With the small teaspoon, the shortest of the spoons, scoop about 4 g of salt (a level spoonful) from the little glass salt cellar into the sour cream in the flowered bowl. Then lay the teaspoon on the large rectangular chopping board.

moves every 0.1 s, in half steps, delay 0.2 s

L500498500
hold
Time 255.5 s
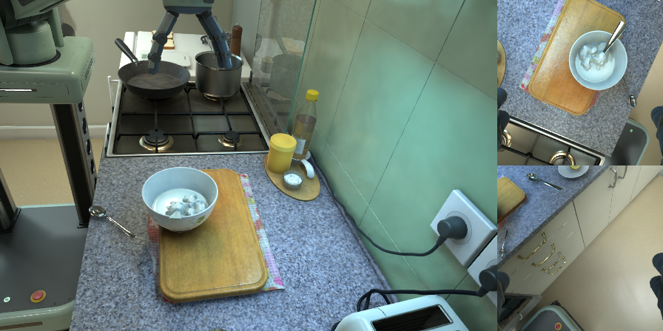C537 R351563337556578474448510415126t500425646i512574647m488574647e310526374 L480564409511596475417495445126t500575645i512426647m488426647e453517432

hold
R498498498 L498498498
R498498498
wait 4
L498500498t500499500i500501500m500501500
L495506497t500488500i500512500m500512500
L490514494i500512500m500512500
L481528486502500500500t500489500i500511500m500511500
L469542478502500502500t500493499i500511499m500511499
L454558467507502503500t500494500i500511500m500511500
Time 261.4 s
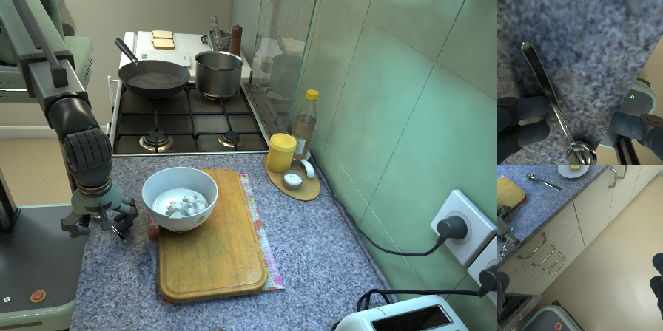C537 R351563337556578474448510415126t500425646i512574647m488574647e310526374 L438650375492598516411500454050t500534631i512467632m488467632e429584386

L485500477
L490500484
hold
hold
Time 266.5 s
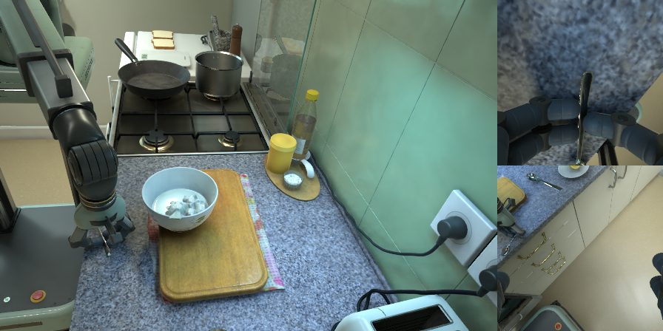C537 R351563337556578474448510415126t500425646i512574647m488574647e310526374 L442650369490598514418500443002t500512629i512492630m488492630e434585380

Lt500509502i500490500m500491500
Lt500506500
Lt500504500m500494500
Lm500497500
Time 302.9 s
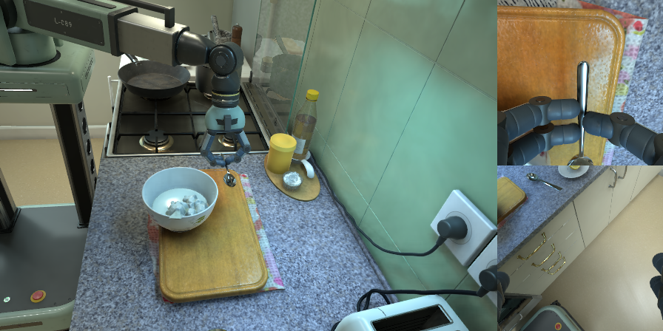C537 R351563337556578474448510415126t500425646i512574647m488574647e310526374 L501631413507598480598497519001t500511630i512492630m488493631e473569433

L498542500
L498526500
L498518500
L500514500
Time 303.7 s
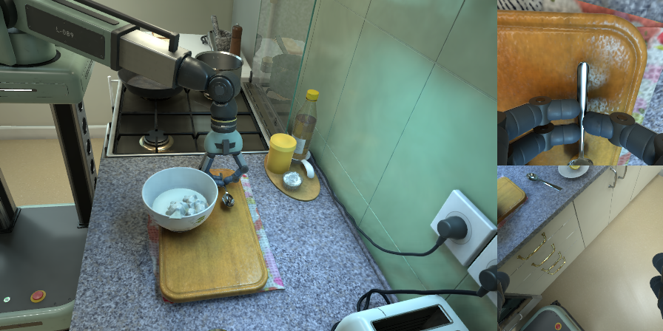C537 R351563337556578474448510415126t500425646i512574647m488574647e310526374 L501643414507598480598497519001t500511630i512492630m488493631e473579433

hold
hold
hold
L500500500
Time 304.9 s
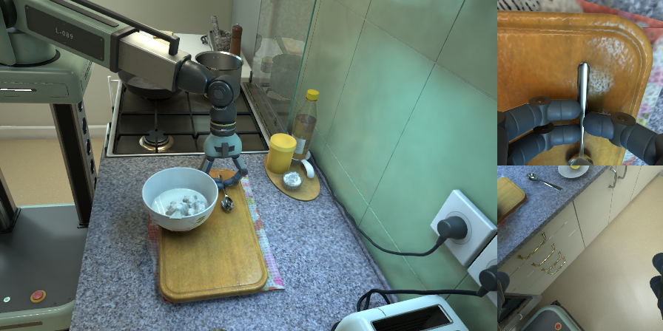C537 R351563337556578474448510415126t500425646i512574647m488574647e310526374 L501644414507598480598496519001t500511629i512492629m488493631e473580433

hold
hold
Lt500497499i500501500m500502499
L500498498500502500500t500499500m500501500
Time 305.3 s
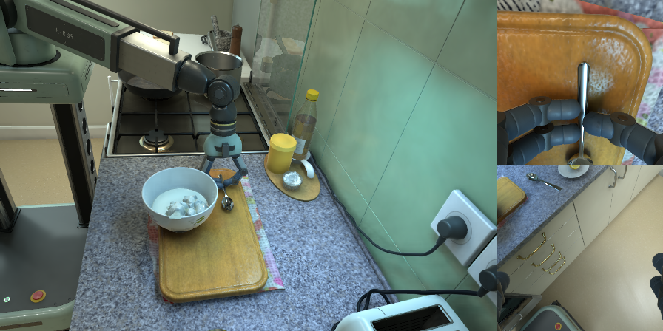C537 R351563337556578474448510415126t500425646i512574647m488574647e310526374 L501644414507598481598496519001t500511629i512492630m488493631e473580433

Lt500501500i500499500m500499500
Lt500504500i500497500m500497500
L500500500t500506500i500494500m500494500
Lt500508500i500491500m500489500
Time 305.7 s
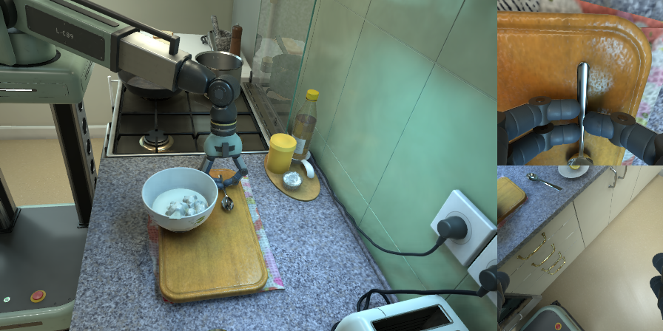C537 R351563337556578474448510415126t500425646i512574647m488574647e310526374 L501644413507598481598496518005t500513629i512490630m488492631e473580433

Lt500505500i500493501
hold
hold
hold
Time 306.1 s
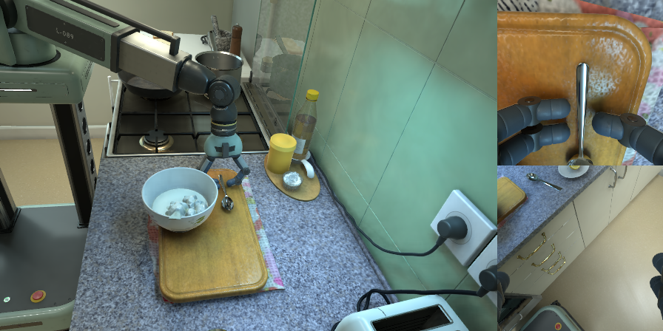C537 R351563337556578474448510415126t500425646i512574647m488574647e310526374 L501644414507598480598496518019t500519629i512483630m488483631e473580433

Li500499500
L498494498
L498490498
L498484498
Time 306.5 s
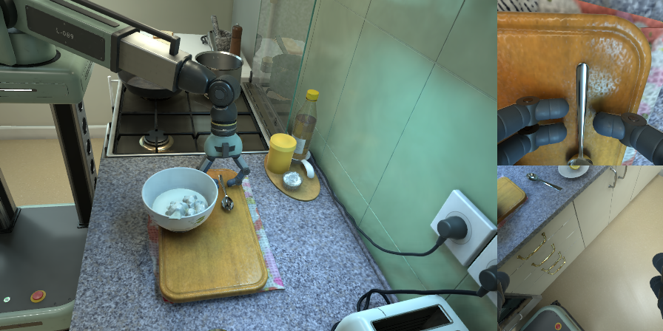C537 R351563337556578474448510415126t500425646i512574647m488574647e310526374 L501644414507598480598496518020t500519629i512482630m488482631e473580433

L500480500
L500470500
L500456500
L498434500
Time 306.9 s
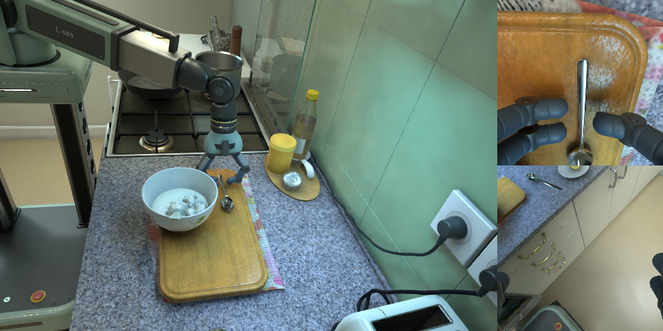C537 R351563337556578474448510415126t500425646i512574647m488574647e310526374 L501641414507598480598496518020t500519629i512482630m488482631e473578433

L498414500
L498402498
L500402498
L500418498
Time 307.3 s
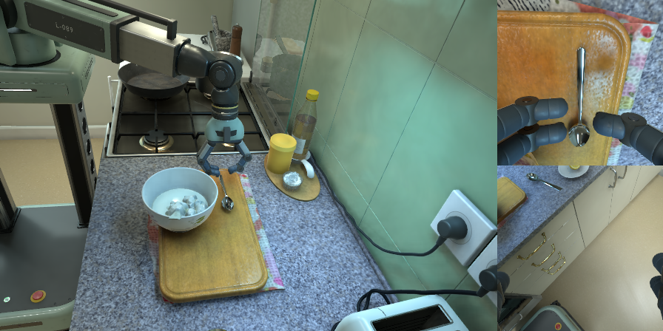C537 R351563337556578474448510415126t500425646i512574647m488574647e310526374 L501628414507598480598496518020t500519629i512482630m488482631e473568433

L500440500
L498464500
hold
hold
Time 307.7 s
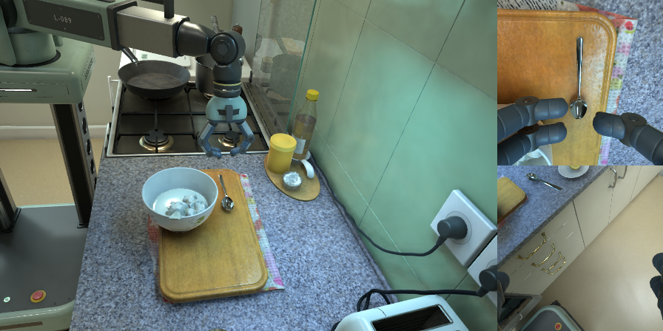C537 R351563337556578474448510415126t500425646i512574647m488574647e310526374 L501619414507598481598496518020t500519629i512482630m488482631e473560433

L500496498
hold
hold
hold
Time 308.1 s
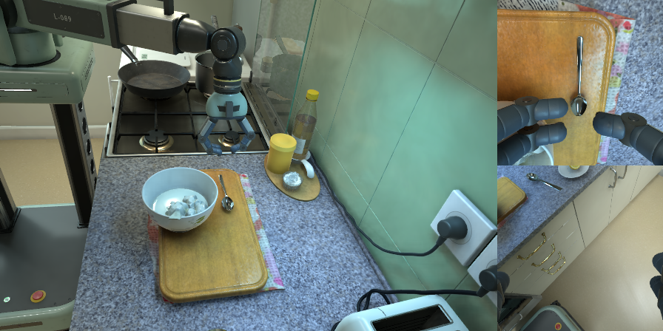C537 R351563337556578474448510415126t500425646i512574647m488574647e310526374 L501618414507598480598496518020t500519629i512482630m488482631e473559433

hold
hold
hold
hold
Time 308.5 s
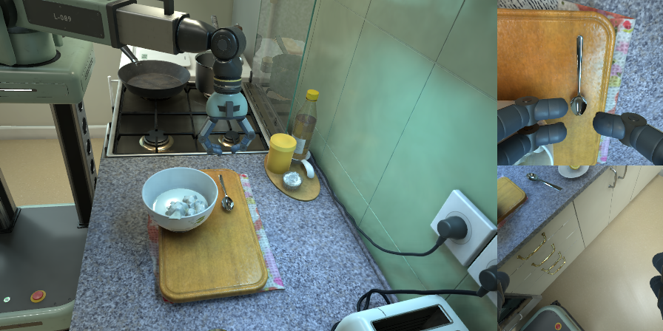C537 R351563337556578474448510415126t500425646i512574647m488574647e310526374 L501618413507598480598496518020t500519629i512482630m488482631e473559433

hold
hold
hold
hold
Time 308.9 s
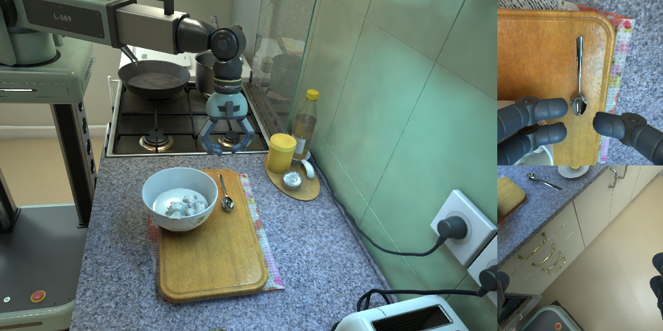C537 R351563337556578474448510415126t500425646i512574647m488574647e310526374 L501618414507598480598496518020t500519629i512482630m488482631e473559433

hold
hold
hold
hold
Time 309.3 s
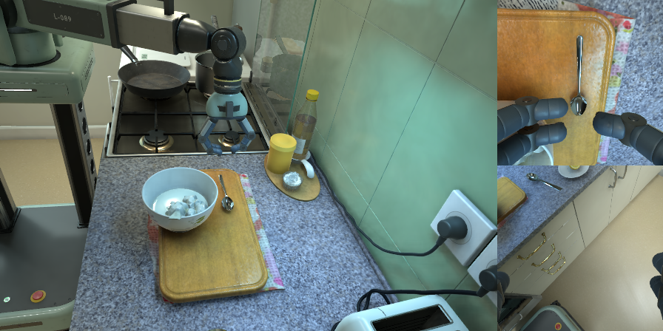C537 R351563337556578474448510415126t500425646i512574647m488574647e310526374 L501618414507598480598496518020t500519629i512482630m488482631e473559433

hold
hold
hold
hold
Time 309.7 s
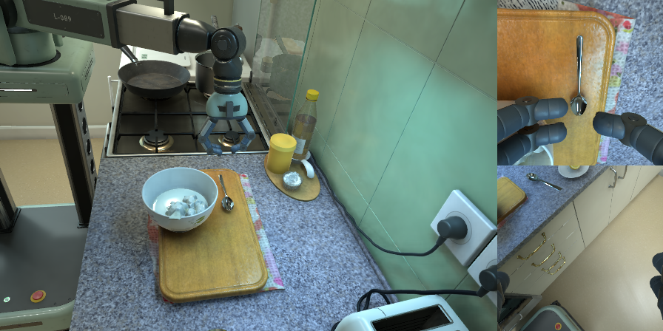C537 R351563337556578474448510415126t500425646i512574647m488574647e310526374 L501618414507598480598496518020t500519629i512482630m488482631e473559433

done
